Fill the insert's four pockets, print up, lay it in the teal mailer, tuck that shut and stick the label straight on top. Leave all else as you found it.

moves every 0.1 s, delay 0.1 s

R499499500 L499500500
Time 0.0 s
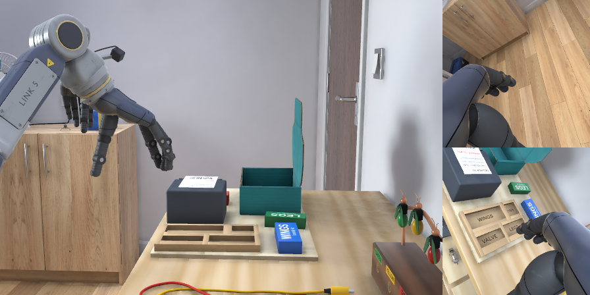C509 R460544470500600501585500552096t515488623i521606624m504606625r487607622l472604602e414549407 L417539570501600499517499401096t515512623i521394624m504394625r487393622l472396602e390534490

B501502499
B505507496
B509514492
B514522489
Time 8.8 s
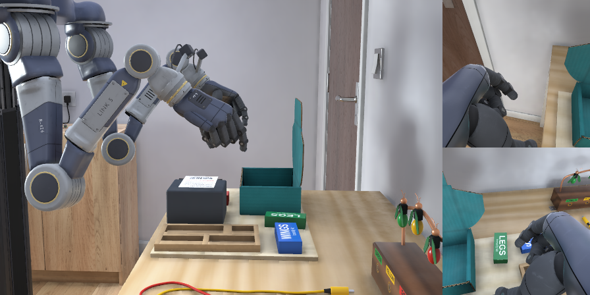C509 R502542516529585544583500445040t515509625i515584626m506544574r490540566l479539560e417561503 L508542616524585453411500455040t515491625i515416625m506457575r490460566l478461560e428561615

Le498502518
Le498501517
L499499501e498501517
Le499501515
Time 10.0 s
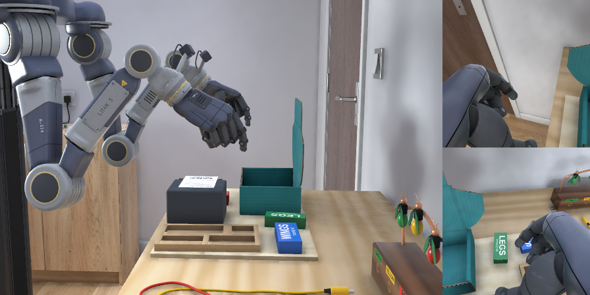C509 R502542516529585544583500445040t515509625i515584626m506544574r490540566l479539560e417561503 L510542612529590468416507446040t515491625i515416625m506456575r490460566l478461560e428562623

L505499486510492500500
L503499491506495500500
hold
hold
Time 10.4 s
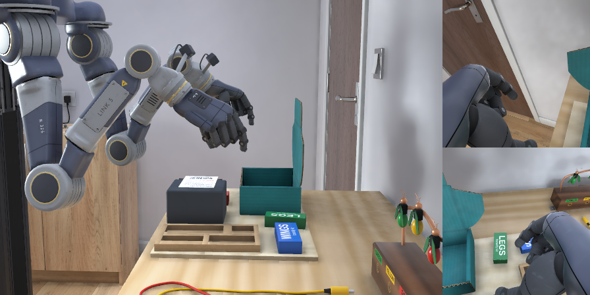C509 R502542516529585544583500445040t515509625i515584626m506544574r490540566l479539560e417561503 L513542607532593482422515439040t515491625i515416625m506456575r490460566l478461560e432560620

hold
hold
hold
L498499501
hold
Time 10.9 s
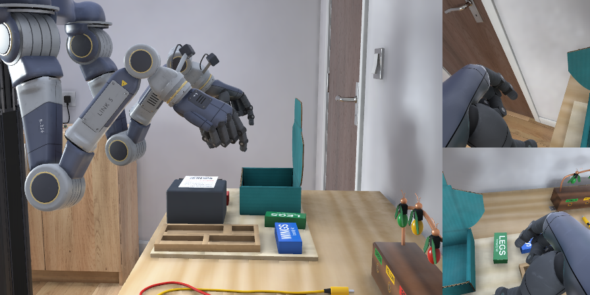C509 R502542516529585544583500445040t515509625i515584626m506544574r490540566l479539560e417561503 L513542607532593482422515439040t515491625i515416625m506456575r490460566l478461560e432560620

hold
hold
Le502499506
Le505499514
Le507498518
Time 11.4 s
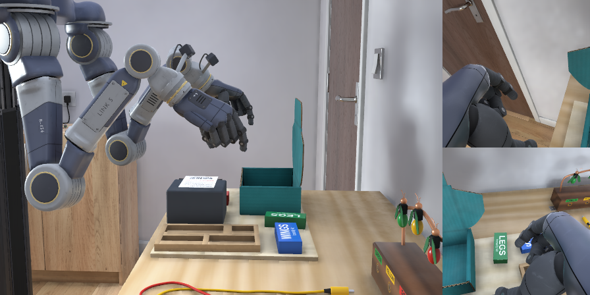C509 R502542516529585544583500445040t515509625i515584626m506544574r490540566l479539560e417561503 L512542607532593482422515439040t515491625i515416625m506456575r490460566l478461560e432560621

Le508497520
Le508496521
Le509495522
Le510493523
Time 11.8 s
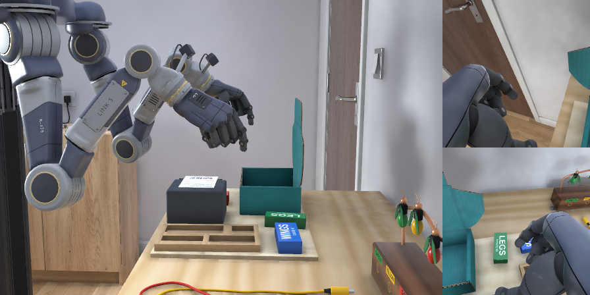C509 R502542516529585544583500445040t515509625i515584626m506544574r490540566l479539560e417561503 L513542607532593482422515439040t515491625i515416625m506456575r490460566l478461560e436558632

Le510492524
Le511490525
Le512488527
Le513485528
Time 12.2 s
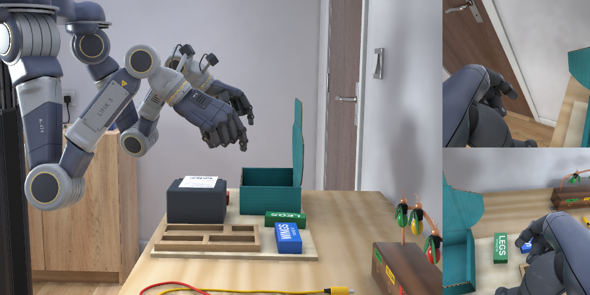C509 R502542516529585544583500445040t515509625i515584626m506544574r490540566l479539560e417561503 L513542607532593482422515439040t515491625i515416625m506456575r490460566l478461560e441554643

Le513482529
Le514479529
Le514476529
Le515473528
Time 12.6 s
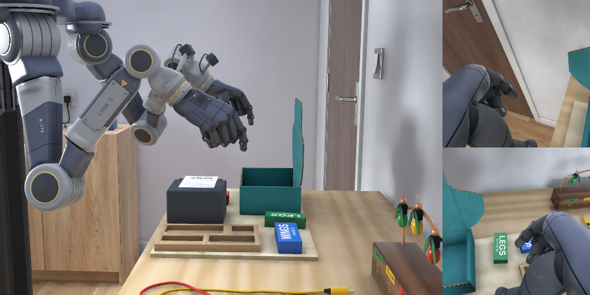C509 R502542516529585544583500445040t515509625i515584626m506544574r490540566l479539560e417561503 L512542607532593482422515439040t515491625i515416625m506456575r490460566l478461560e445548653

Le515470527
Le514468525
Le510476517
hold
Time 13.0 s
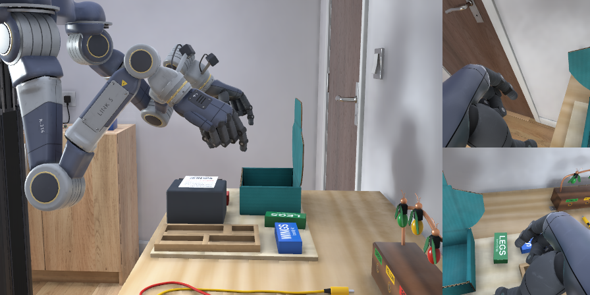C509 R502542516529585544583500445040t515509625i515584626m506544574r490540566l479539560e417561503 L513542608532593482422515439040t515491625i515416625m506456575r490460566l478461560e452533667

hold
hold
hold
Re503501509
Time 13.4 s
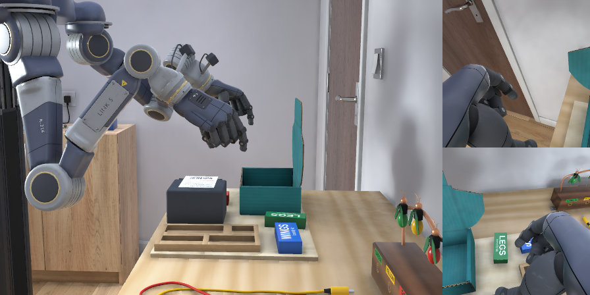C509 R502542516529585544583500445040t515509625i515584626m506544574r490540566l479539560e417561503 L512542607532593481422514439040t515491625i515416625m506456575r490460566l478461560e452533667

Re504502517
Re504502519
Re504502518
Re504501516
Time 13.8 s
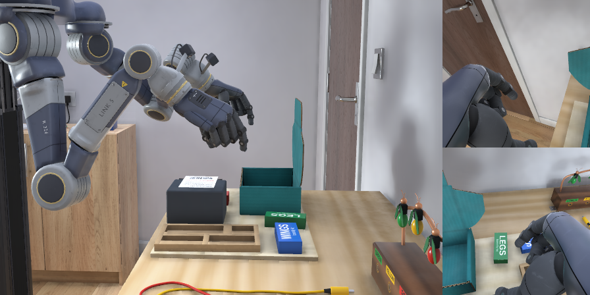C509 R502542516529585544584500445040t515509625i515584626m506544574r490540566l479539560e418562509 L512542607532593481422514439040t515491625i515416625m506456575r490460566l478461560e452533667

Re504500516
Re504500516
Re504500516
Re505499516
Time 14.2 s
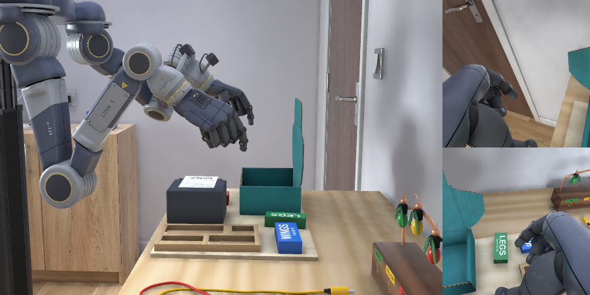C509 R502542516529585544584500445040t515509625i515584626m506544574r490540566l479539560e420562516 L512542607532593482422514439040t515491625i515416625m506456575r490460566l478461560e452533667

Re505499517
Re505498517
Re505497518
Re506496519
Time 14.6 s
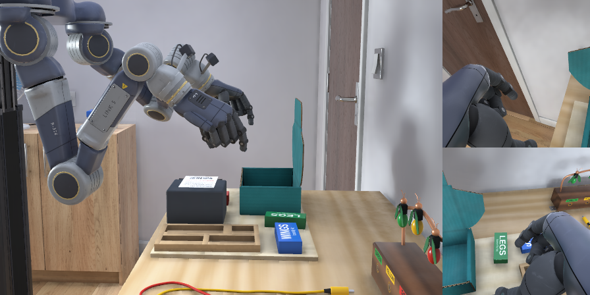C509 R502542516529585544584500445040t515509625i515584626m506544574r490540566l479539560e422562524 L512542607532593481422514439040t515491625i515416625m506456575r490460566l478461560e452533667

Re506496520
Re507495521
Re507493523
Re508491525
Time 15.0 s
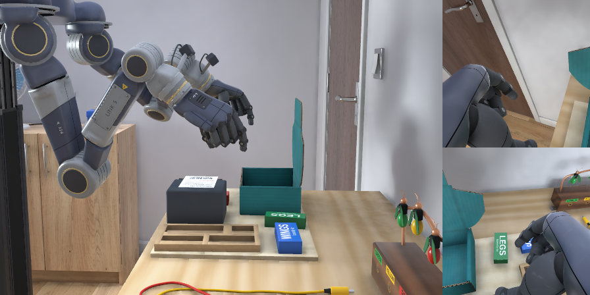C509 R502542516529585544583500445040t515509625i515584626m506544574r490540566l479539560e424560532 L512542607532593481422514439040t515491625i515416625m506456575r490460566l478461560e452533667

Re509489527
Re510487529
R499499500e511484530
Re512481531
